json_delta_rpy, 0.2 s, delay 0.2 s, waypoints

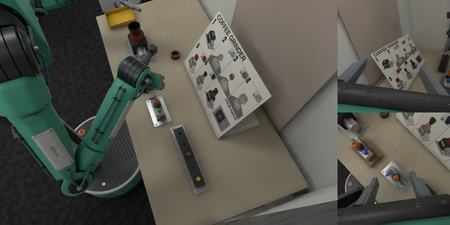R 378 -230 218, 31 29 -91, 69 -72 1, 65. L 525 72 326, 44 -90 -7, -85 -39 -36, 110. Base. Camera 231 -695 944, 17 41 -90, 87 -50 -6

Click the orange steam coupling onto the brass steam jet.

{"done": true}
